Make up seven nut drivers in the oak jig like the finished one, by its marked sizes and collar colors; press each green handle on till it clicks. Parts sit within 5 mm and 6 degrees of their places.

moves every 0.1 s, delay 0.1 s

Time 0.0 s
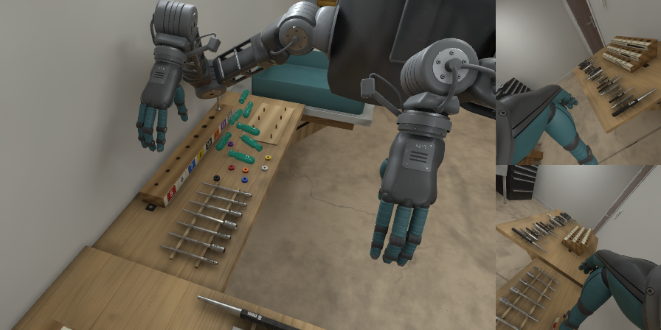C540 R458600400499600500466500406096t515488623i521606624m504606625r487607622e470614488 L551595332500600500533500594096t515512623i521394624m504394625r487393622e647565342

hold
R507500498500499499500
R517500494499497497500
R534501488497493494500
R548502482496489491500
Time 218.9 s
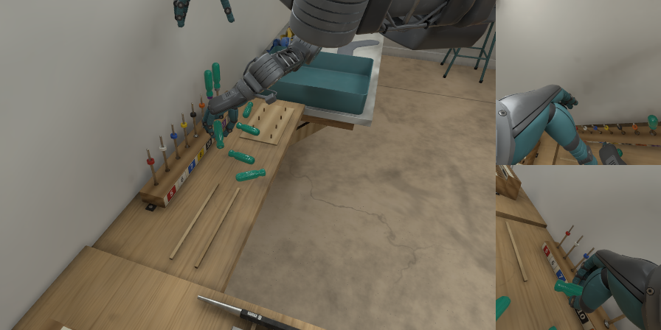C540 R476634454475596512408481467020t515527624i523562625m507562625r490541558e546605541 L474560457500600500599500515096t515512623i521394624m504394625r487393622e528530376

R491469527536482513500t501514496i499493498m499493497r500501498
R490471530536482516500t501516496m499492497
R490473532534482518500t501514497m499493498r500501499
R488476535532483519500t501512497i500494498m500494498
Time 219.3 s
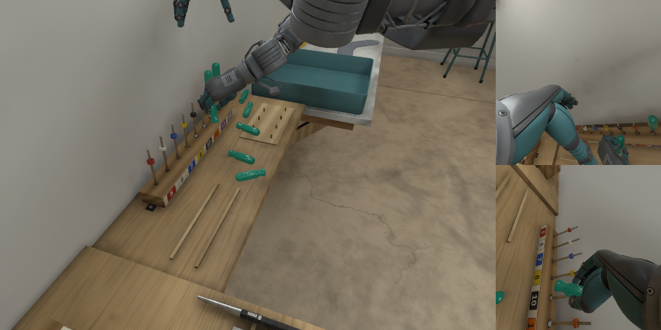C540 R472620467451574547423488438020t515527624i523562625m506562625r490542556e535597549 L474560457500600500599500514096t515512623i521394624m504394625r487393622e528530376

R484478539528485519500t501511497
R483484537522488516500e492477540
R484492529513492510500i499495498
R488498518506496505500
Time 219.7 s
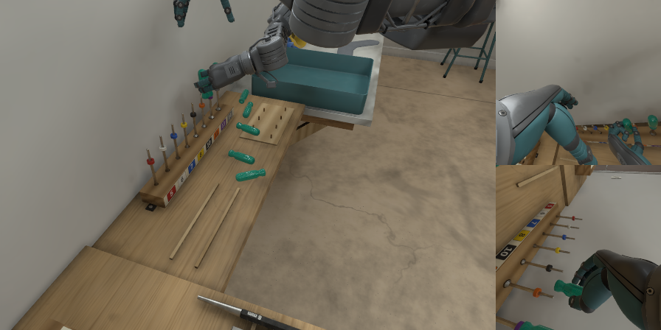C540 R465611482427540556438497421021t515526624i524562625m507562625r490543556e532589564 L474560457500600500599500514096t515512623i521394624m504394625r487393622e528530376

hold
hold
hold
hold
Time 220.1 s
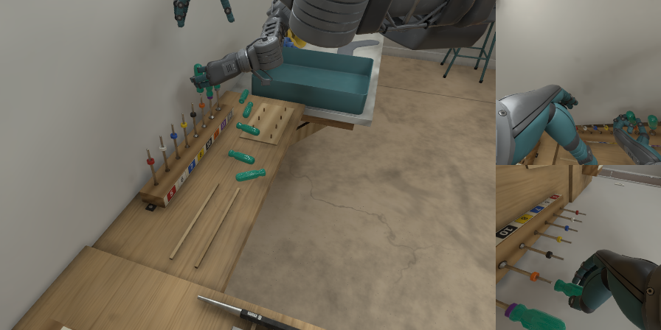C540 R463611485425537555440498420021t516526624i524562625m507562625r490543556e532588566 L474560457500600500599500515096t515512623i521394624m504394625r487393622e528530376

R500504501
R500507501
R500508501
R500506500
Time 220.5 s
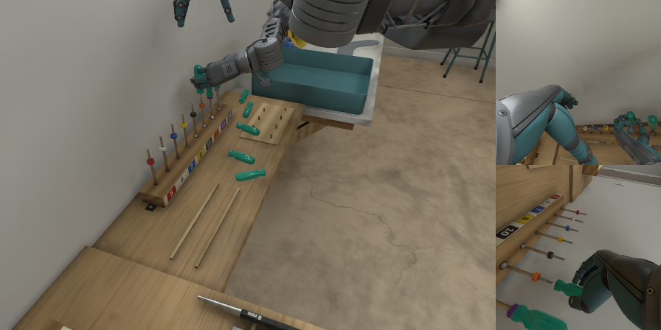C540 R463613485425537555440498420021t516526624i524562625m507562625r490543556e533588566 L474560457500600500599500515096t515512623i521394624m504394625r487393622e528530376

R500507500
R500507500
R500505500
hold
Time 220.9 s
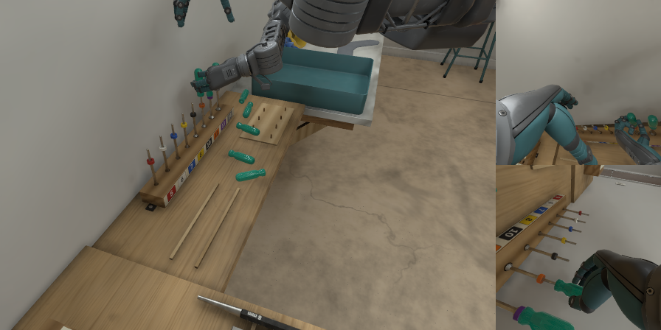C540 R463615485425537555440498420021t516526624i524562625m507562625r490543556e533589566 L474560457500600500599500514096t515512623i521394624m504394625r487393622e528530376

hold
hold
R500504500t501519495i499492498m499491496r500500501
R500508500500500499500t502528490i498487496m499486494
R500513500t502529489m499486493
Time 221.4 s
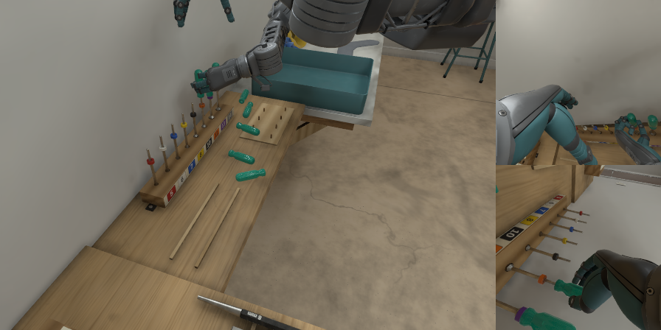C540 R463616485425537555440498420020t516527624i524562625m506562625r490543556e534589566 L474560457500600500599500514096t515512623i521394624m504394625r487393622e528530376

R500515500t502529489i498485495m499485493
R501516500r500500499
R502516500501500499500i497485495
R502516501501500498500
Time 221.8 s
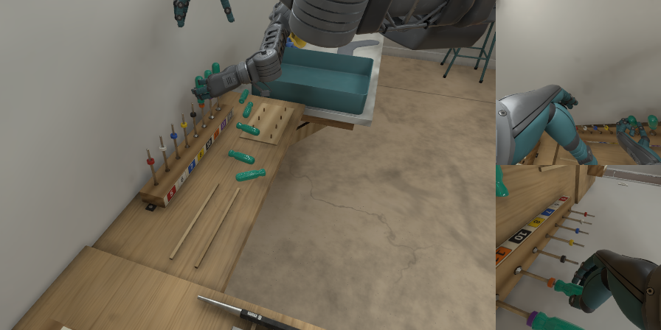C540 R463622485426538555440499420019t515528624i525561625m506562625r490543556e535591565 L474560457500600500599500515096t515512623i521394624m504394625r487393622e528530376

R503519502501500497500t504531488m500484492
R505521503501500496500t507535485i498483493m500482491e501501499
R506521503t509538483i498481492m499480490
Rt511540482i498480492
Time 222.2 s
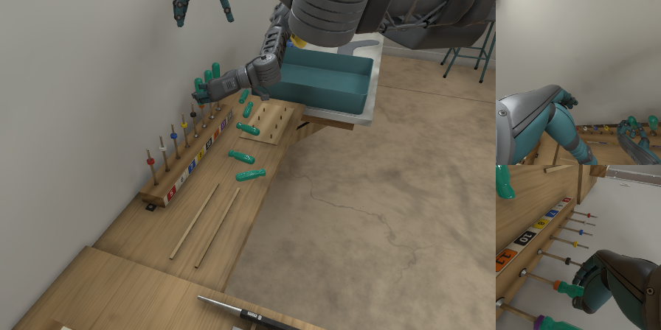C540 R463624485426538555440499420018t508528623i523560625m507562625r490543556e535591564 L474559457500600500599500515096t515512623i521394624m504394625r487393622e528530376

Ri497481492
hold
hold
hold
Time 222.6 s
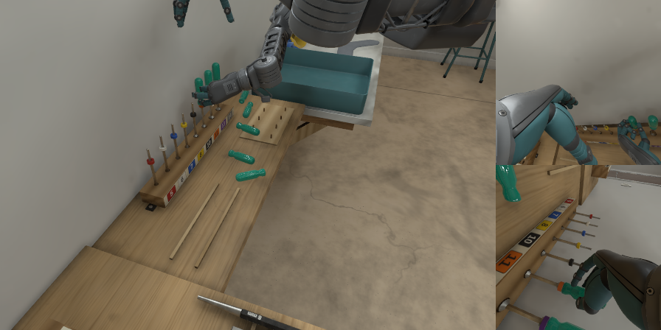C540 R463626485426538555440500420015t502529622i524555624m499563625r490543556e535591564 L474560457500600500599500515096t515512623i521394624m504394625r487393622e528530376

R502506502501501499500t509521494i498493497m505488495
R501502500500501501500t501500500i501500500m500499500
R501501499500500501500t500498500i500502500m499502500
Rt500496500i500504500m498504500
Rt504492501i502514501m500511500r500499502
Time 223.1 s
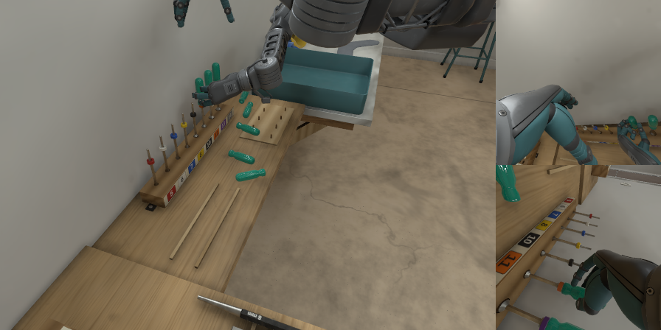C540 R463626485426537556440499420019t501526622i525556624m498564626r490543556e535592564 L474560457500600500599500514096t515512623i521394624m504394625r487393622e528530376

R501500499t510485501i501525501m502518499r500498506
R509497492t510489502i499524501m504513500r500498508
R520494483499499499500t508494501i498511501m505506500r500498506
R534490470495494493500t505500500i498501500m505500500r500499504
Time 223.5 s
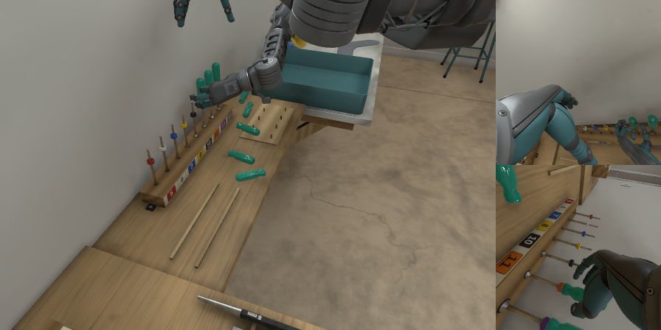C540 R464626484426537556440500420050t509514624i526578625m500580625r490541561e536592563 L474559457500600500599500514096t515512623i521394624m504394625r487393622e528530376

R541488461491488485500t503501500i499497500m504499500r500500503e500502495
R541489457488482478500m503499500r500500502e496498499
R537492456487479473500e493494501
R533497456488477470500e490492499
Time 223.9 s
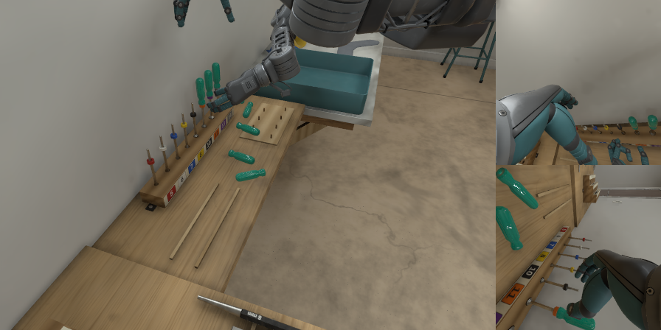C540 R481623467428559536455501411050t514514624i524579625m506580625r490540566e535593561 L474560457500600500599500514096t515512623i521394624m504394625r487393622e528530376

R529501456489476468500
R525509457492475467500t501500500
R521515458495475466500
R517525460498476465500
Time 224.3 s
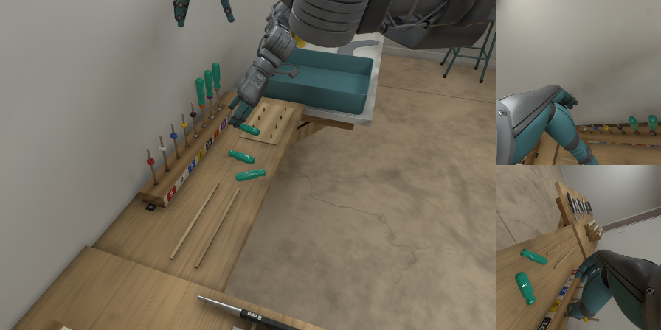C540 R493626448454589508487502401050t515514624i523579625m506579625r490540566e528588556 L474560457500600500599500515096t515512623i521394624m504394625r487393622e528530376

R513535463500477466500
R509545471502479469500
R504549479503481473500
R502543488503487480500
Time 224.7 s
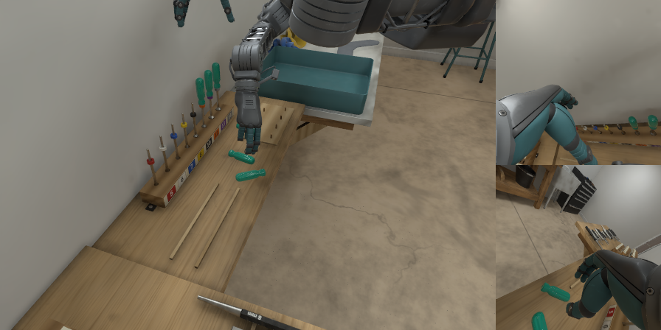C540 R500641435496600502519502402050t515514624i523579625m506579625r490540566e523587539 L474560457500600500599500515096t515512623i521394624m504394625r487393622e528530376

R501532494502492488500
R501518499501496495500
hold
R499501500
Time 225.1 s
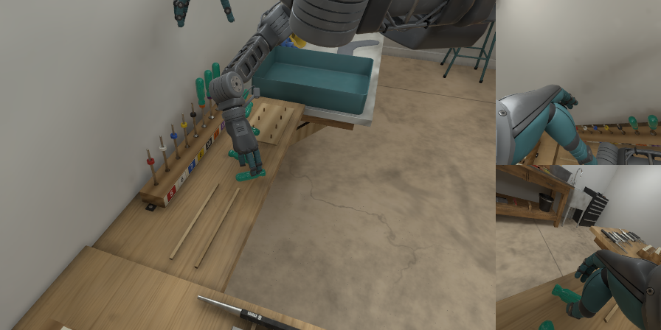C540 R501652433511599505530501405050t515514624i523579625m506579625r490540566e524588531 L474560457500600500599500515096t515512623i521394624m504394625r487393622e528530376

hold
hold
R500508500t500505500i500495500m500495500
R500515500
R501520500m500495500
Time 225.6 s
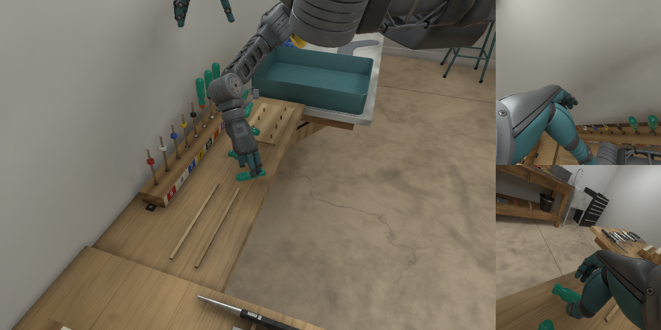C540 R501653433511599505530501405049t515515624i523578625m506578625r490540566e524588531 L474560457500600500599500515096t515512623i521394624m504394625r487393622e528530376

R500518500500500501500t500504500i500496500m500495500
R500515500t500503500i500496500m500495500
R500509500t500503500i500496500m500495500
R500504500t500503500i500496500m500495500
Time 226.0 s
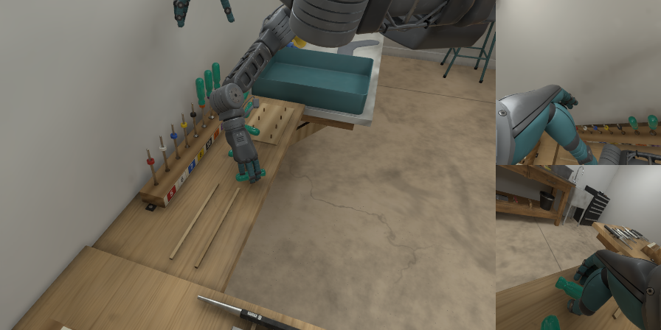C540 R501661433510599505530501405035t515521624i523572625m506571625r490540566e526590529 L474560457500600500599500515096t515512623i521394624m504394625r487393622e528530376

Rt500503500i500496500m500495500
R500501500t500504500i500496500m500495500
Rt500504500i500496500m500495500
Rt500504500i500496500m500495500
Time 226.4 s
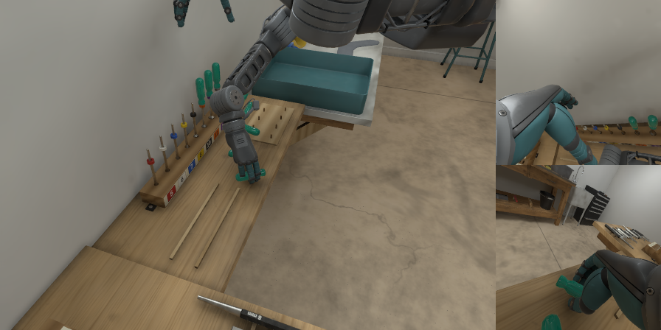C540 R501662433510599505530502405027t515524624i523567625m506565625r490540566e527591528 L474560457500600500599500515096t515512623i521394624m504394625r487393622e528530376

Rt500504500i500496500m500494499
Rt499499500i500496500m500500499
Ri500498500
Rt500508498m500496498
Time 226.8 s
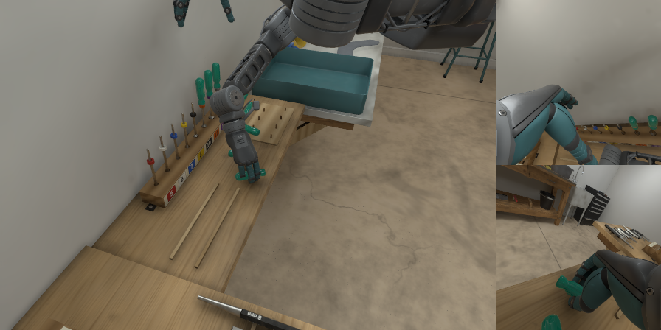C540 R501662433510599505530501405023t515525625i524564625m506562626r490540566e527591528 L474560457500600500599500514096t515512623i521394624m504394625r487393622e528530376

Rt501516497i499497499m500492498r500500497
Rt502520495i499494498m500490497
Rt502518495i499493497r500500497
Ri499491497m499489496r500500497
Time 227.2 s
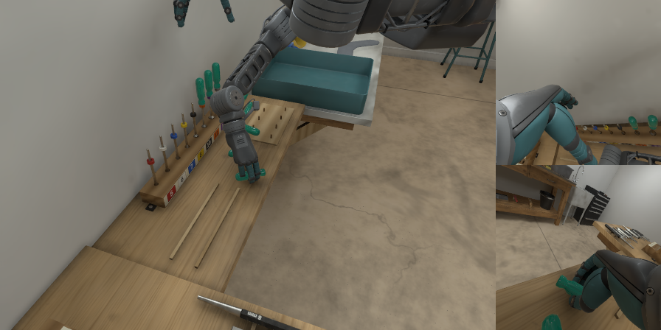C540 R501662433510599505530502405020t515528624i523564625m507562626r490540563e527591528 L474560457500600500599500515096t515512623i521394624m504394625r487393622e528530376

R500494500
R499483501500500501500i499492498r500500497
R495469505498503507500
R490457512496507516500r500501497
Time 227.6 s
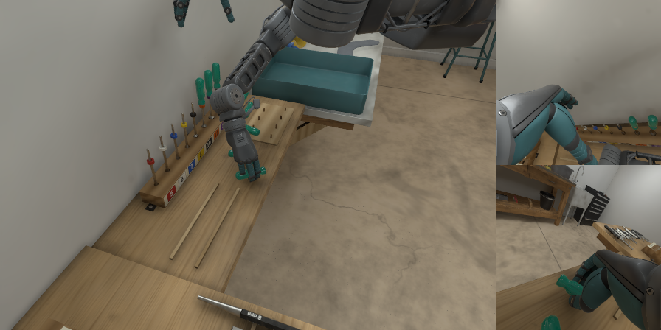C540 R501658433509599505530502405020t516527624i523563625m506561626r490540560e525589532 L474560457500600500599500515096t515512623i521394624m504394625r487393622e528530376

R486454519495510525500
R484456522495512530500
R482461523495512532500r500501498
R480465523496513533500
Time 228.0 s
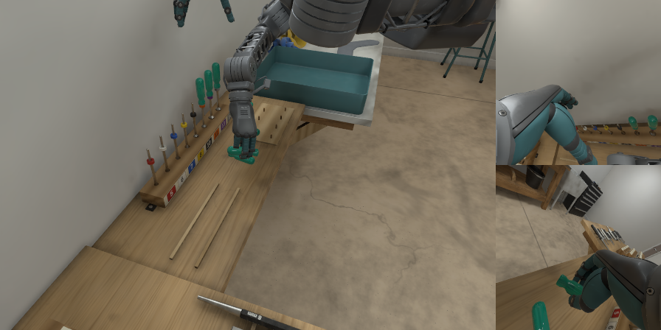C540 R493640440474597499515503401020t516527624i523563625m506561626r490541558e525586552 L474560457500600500599500514096t515512623i521394624m504394625r487393622e528530376

R478470524498513534500
R477472523500513534500t500517496r500501499
R475475524502513535500
R473477525503514535500
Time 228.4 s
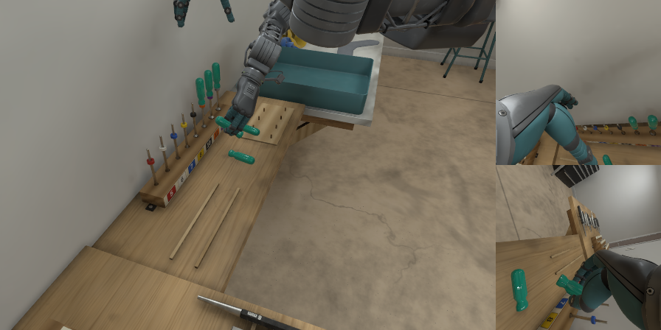C540 R483627450434575505496503400020t516527624i523563625m506561626r490542556e532590560 L474560457500600500599500514096t515512623i521394624m504394625r487393622e528530376

R472478526505514534500
R469479528506513534500
R465482529508513532500
R463486530508512529500
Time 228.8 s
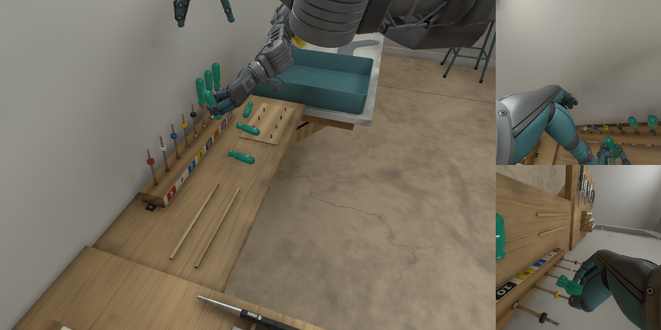C540 R471616461410537523477503403020t516527625i523563625m506561626r490543556e537594562 L474560457500600500599500515096t515512623i521394624m504394625r487393622e528530376

R465489525507509522500e497497501
R472496519505505513500e495495503
R482499511502502506500
R492501505501501502500
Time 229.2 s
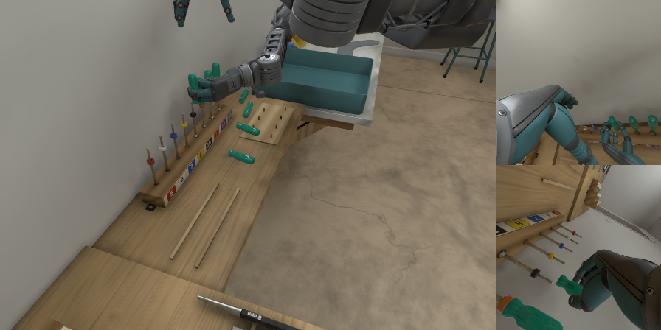C540 R458612471407511535465503406020t516527625i523563625m506561626r490543556e536593563 L474560457500600500599500515096t515512623i521394624m504394625r487393622e528530376

hold
hold
hold
R500503500
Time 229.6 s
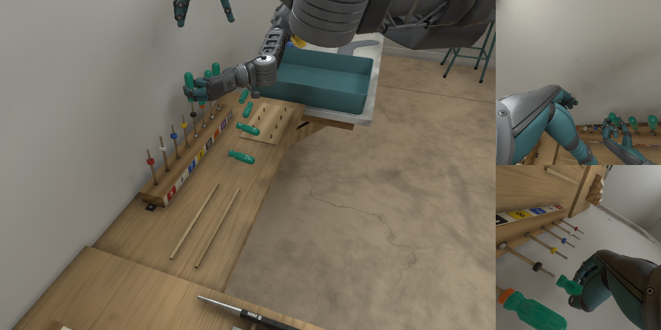C540 R457612472407510535465503406020t516527625i523563625m506561626r490543556e536592563 L474560457500600500599500515096t515512623i521394624m504394625r487393622e528530376

R500506500
R500507500
R500506500
R500506500
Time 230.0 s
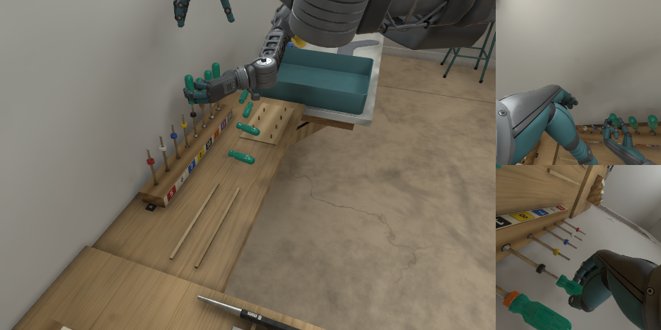C540 R457614472407510535465503406020t516527625i523563625m506561626r490543556e537593563 L474560457500600500599500514096t515512623i521394624m504394625r487393622e528530376

R500507500
R500505500
R500502500
hold
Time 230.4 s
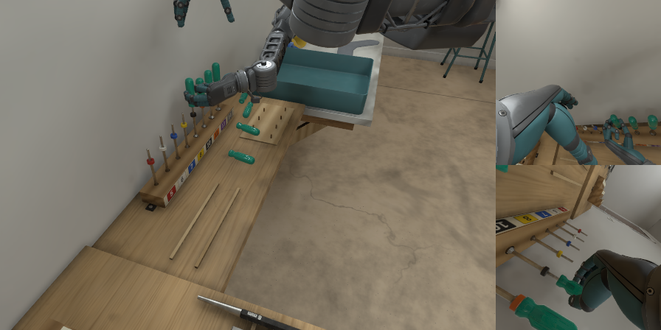C540 R457616472407510535465503406020t516527625i523563625m506561626r490543556e537594562 L474560457500600500599500514096t515512623i521394624m504394625r487393622e528530376

Rt499517495i499493498m499489495
hold
R500502500501500501500t501528490i498488496m499484492r500500501
R500506499502500501500t503539482i498482493m499479488
R500511499t504540481i498481493m499478488
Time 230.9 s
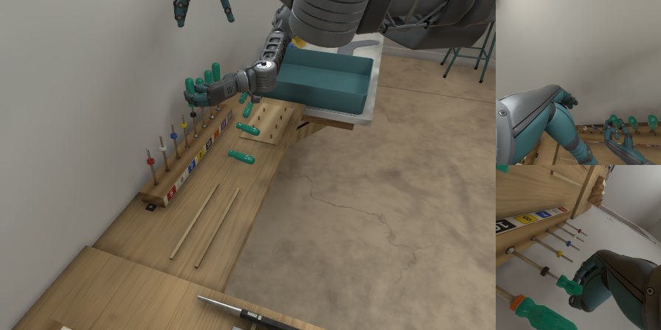C540 R457616472407509535465503406020t515527624i523563625m506561625r490543556e537594562 L474560457500600500599500514096t515512623i521394624m504394625r487393622e528530376

R500514499501500500500t504540481i497480492m499477488
R500516500501500500500r500500499
R501516500501500499500
R502516501
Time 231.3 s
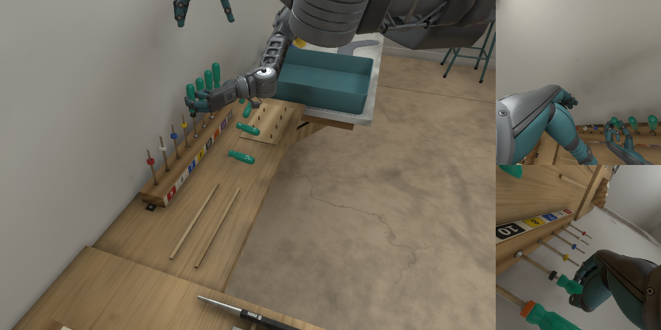C540 R457622471407508535465505407018t515529624i522563625m505561625r490543556e538595560 L474560457500600500599500515096t515512623i521394624m504394625r487393622e528530376

R503516501500500498500
R504519502501500497500e501501500
R505521503m501479489
R506522504502500496500
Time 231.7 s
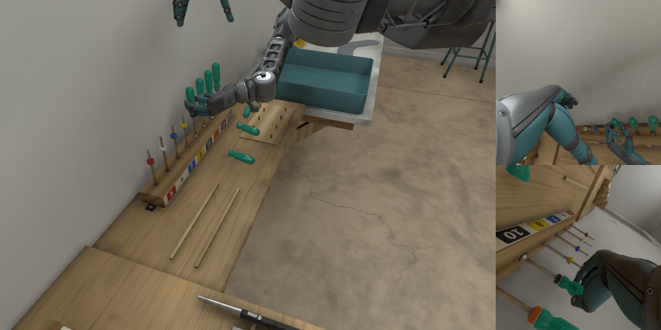C540 R457624471407508535465505406018t510529624i521562625m504561625r490543555e538595560 L474559457500600500599500515096t515512623i521394624m504394625r487393622e528530376

R507521504
R507520503
R507520504501500496500
hold
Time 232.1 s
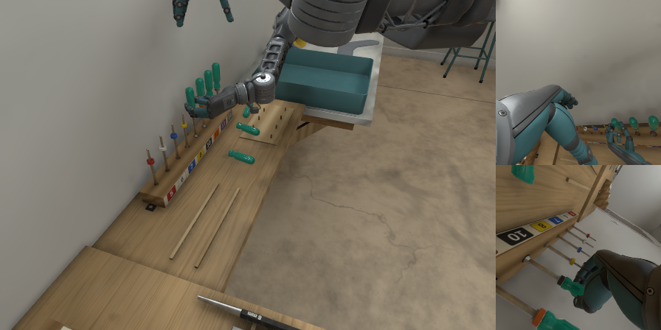C540 R457625471407508535465505406018t506529623i521562625m507561625r490543555e538596560 L474559457500600500599500515096t515512623i521394624m504394625r487393622e528530376

hold
hold
R505510503500500498500t510531488i500485494m498483492
R502503502498500500500t503511498i500495499m499494498
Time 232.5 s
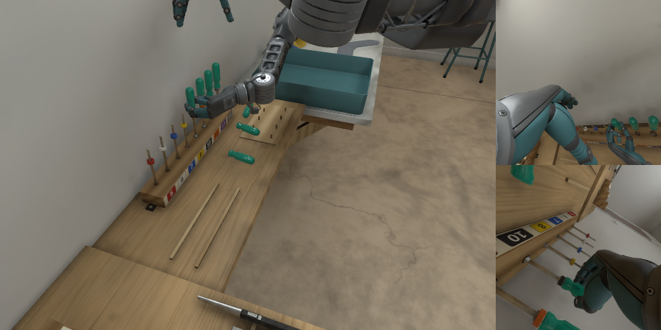C540 R457625471407509535465504406018t506529623i521562625m507561626r490543555e539596560 L474559457500600500599500515096t515512623i521394624m504394625r487393622e528530376

R501502502498500501500t500499500i500501500m500501500
Rt500497500i499503500m501503500
R501502501t500496500i499505500m501505500
R502500500t505491500i501512500m500512499r500498505
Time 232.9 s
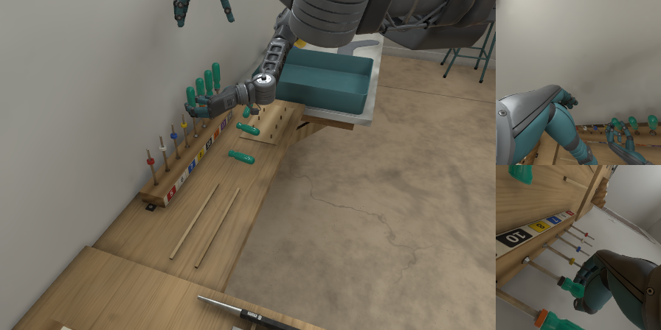C540 R457626472407509535465502406023t505526623i521565625m507564626r490543555e539596560 L474560457500600500599500514096t515512623i521394624m504394625r487393622e528530376

R509496498t507493501i502509500m500510499r500497506
R517491496t507496501i502504500m500506499r500498508
R527479497500504501500t505500501m500501500r500499506
R530466501500510503500t503502500i501499500r500500504e505505497
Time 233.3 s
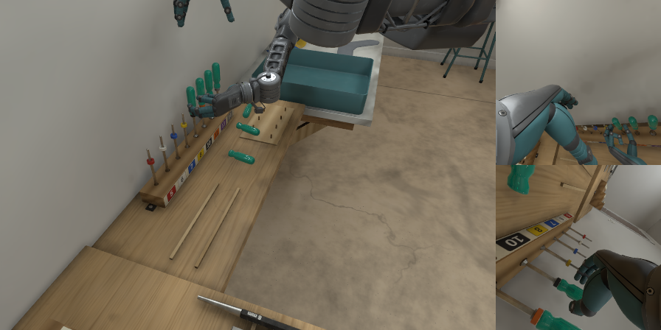C540 R463622471407508536464502407039t513519624i523573625m507574625r490540564e541597561 L474559457500600500599500514096t515512623i521394624m504394625r487393622e528530376

R523457507500515504500
R513458514500517505500
R504468516500513504500r500500501
R502481513500508503500
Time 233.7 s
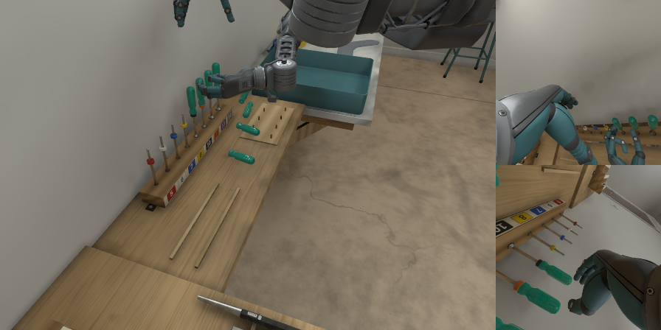C540 R470606476416504554446499416037t514521624i524573625m507573625r490540565e542599558 L474559457500600500599500514096t515512623i521394624m504394625r487393622e528530376

R501491508
R500497504
hold
hold
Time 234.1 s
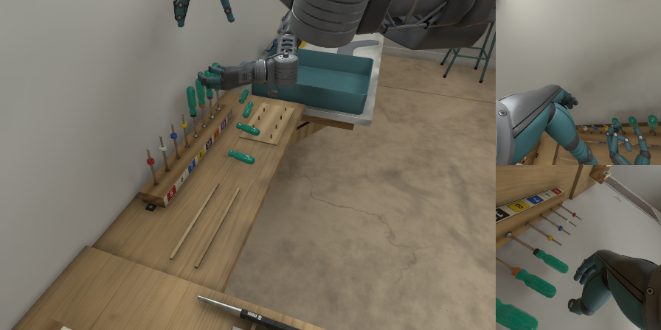C540 R471604478417503556444498417037t514521624i524573625m507573625r490540566e542599559 L474559457500600500599500515096t515512623i521394624m504394625r487393622e528530376

hold
R501488502t501503500i500499500m499498500
R504478509t502516497i499492499m499492498r500501498
R510476530t501505499i500498499m500497499r500500499
R517486551t502519495i499490498m500490497r500500498e513482551
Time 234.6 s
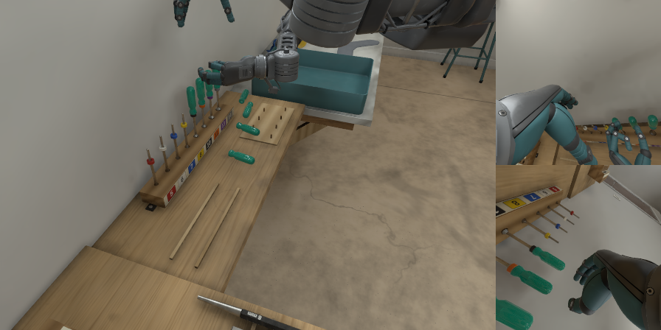C540 R471598480417503556444498417025t516529623i523569625m506569624r490540565e542597564 L474559457500600500599500514096t515512623i521394624m504394625r487393622e528530376

R522502564t499493502i501502501m500501501r500500501e521475562
R522516564499502498500
R521527560494508492500m500505502
R519530556489514485500
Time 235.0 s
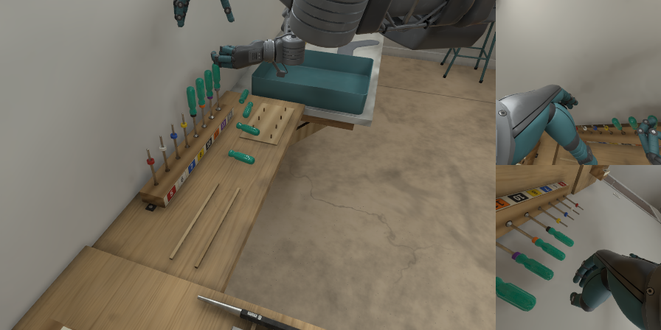C540 R480600504418505557443499418027t515527624i524569625m506568625r490540566e552587586 L474560457500600500599500514096t515512623i521394624m504394625r487393622e528530376

R515530550483519481500
R513530545479522479500e513489516
R510529540475524478500
R508528536473525479500
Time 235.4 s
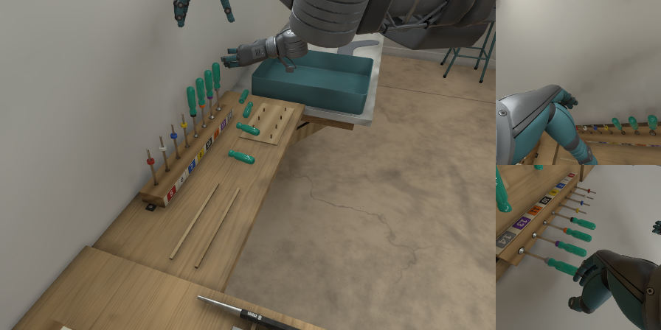C540 R487614525441540570423498436031t515524625i524570625m506570625r490541566e559582594 L474559457500600500599500515096t515512623i521394624m504394625r487393622e528530376

R507527533470525481500
R507527531469525484500
R506528531467525487500
R506530530466525489500
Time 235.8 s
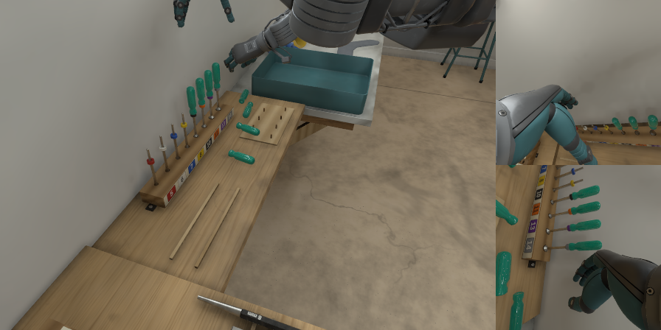C540 R491626538478578558406498466031t515524625i524570625m506570625r490541566e564576601 L474560457500600500599500514096t515512623i521394624m504394625r487393622e528530376

R506532528465525493500
R505533526465525496500e514461522
R505536523465525499500
R505537520468523501500
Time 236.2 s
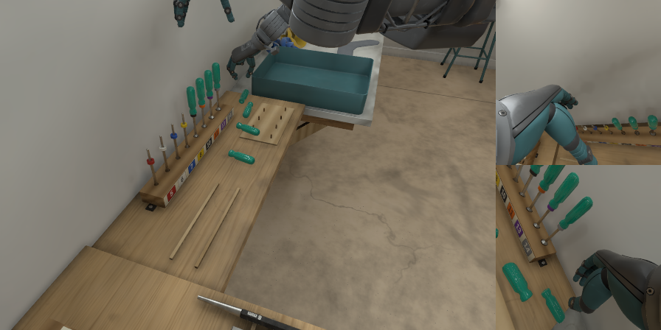C540 R494640547499598519400499501031t515524625i524570625m506570625r490541566e570561610 L475560457500600500599500514096t515512623i521394624m504394625r487393622e528530376

R505533513476517502500
R503524506485511502500
R500512502
R500505500
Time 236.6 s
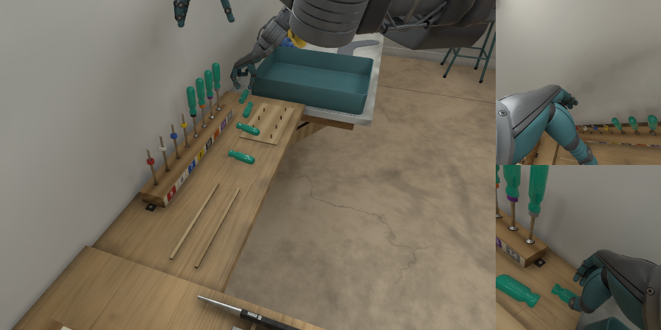C540 R495652551497599489403500522031t515524625i524570625m506570625r490541566e574560611 L474560457500600500599500514096t515512623i521394624m504394625r487393622e528530376

R500501500500500500500
hold
hold
Re496496501
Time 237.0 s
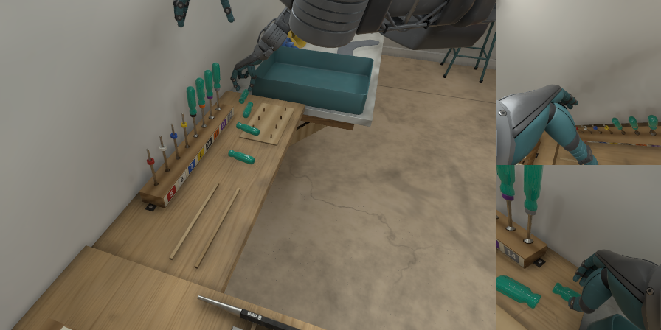C540 R495652551497599489403500523031t515524625i524570625m506570625r490541566e574560611 L474560457500600500599500515096t515512623i521394624m504394625r487393622e528530376

Re490492501
Re488489502
Re487489501
R500500499e488490501
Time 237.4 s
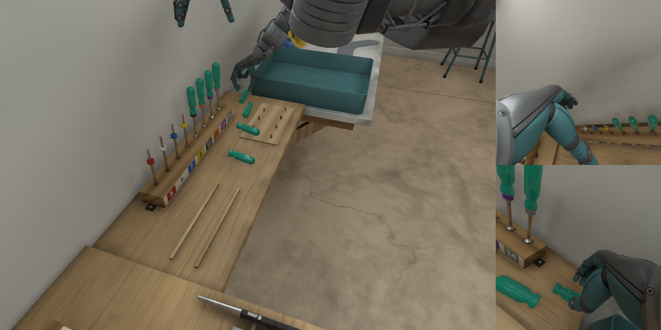C540 R495652551497599489403499523031t515524625i524570625m506570625r490541566e570556611 L474560457500600500599500515096t515512623i521394624m504394625r487393622e528530376

Re488491500
hold
Re492493500
hold
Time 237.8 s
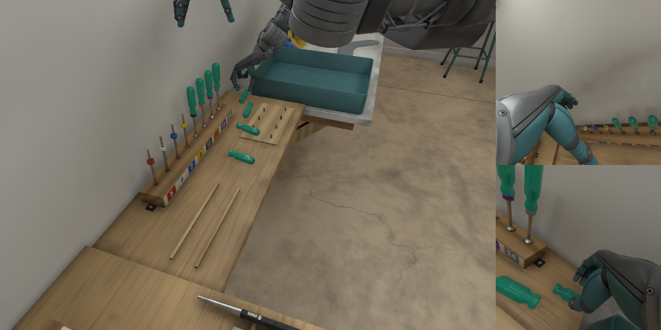C540 R495652551497599489403499523031t515524625i524570625m506570625r490541566e566554611 L474560457500600500599500514096t515512623i521394624m504394625r487393622e528530376

Re491492500
hold
Re492494499
Re493493500
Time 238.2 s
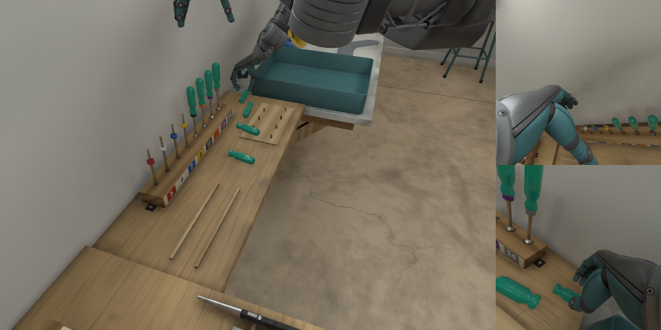C540 R495652551497599489403499523031t515524625i524570625m506570625r490541566e563551611 L474560457500600500599500514096t515512623i521394624m504394625r487393622e528530376

hold
Re495495500
Re493495499
hold
